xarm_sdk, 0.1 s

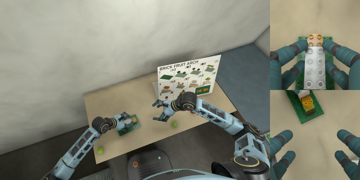R 402 -90 950, 15 55 -82, 97 -25 0, 63, tips 19 -40 131, 19 40 131, -19 40 131, -19 -40 131. L 409 85 880, 13 -62 -78, -98 -19 -1, 20, tips 19 18 131, 19 -18 131, -19 -21 131, -19 21 131. Base. Camera 205 72 1708, 44 -8 -89, -24 -97 -3
right.set_servo_cartesian([401.9, -89.6, 950.3, 179.9, -35.0, 75.3])
right.set_gripper_position(483)
right.move_thumb(18.6, -39.8, 131.3)
right.move_index(18.6, 39.9, 131.1)
right.move_middle(-18.6, 40.1, 131.0)
right.move_ring(-18.6, -40.0, 131.2)
left.set_servo_cartesian([409.4, 84.7, 880.5, -179.1, -39.2, -79.5])
left.set_gripper_position(149)
left.move_thumb(18.6, 18.0, 131.1)
left.move_index(18.6, -17.8, 130.9)
left.move_middle(-18.6, -20.9, 131.3)
left.move_ring(-18.6, 21.0, 131.3)
base.move(0.0, 0.0, 0.0)

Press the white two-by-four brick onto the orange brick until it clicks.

right.set_servo_cartesian([402.3, -89.5, 950.0, 180.0, -35.0, 75.3])
right.set_gripper_position(484)
right.move_thumb(18.6, -40.0, 131.3)
right.move_index(18.6, 40.5, 130.9)
right.move_middle(-18.6, 39.4, 131.4)
right.move_ring(-18.6, -40.4, 131.0)
left.set_servo_cartesian([409.7, 83.6, 871.1, -179.3, -39.0, -79.3])
left.set_gripper_position(151)
left.move_thumb(18.6, 18.1, 131.2)
left.move_index(18.6, -18.0, 130.7)
left.move_middle(-18.6, -1.1, 124.4)
left.move_ring(-18.6, 1.0, 124.4)
base.move(0.1, 0.1, 0.0)
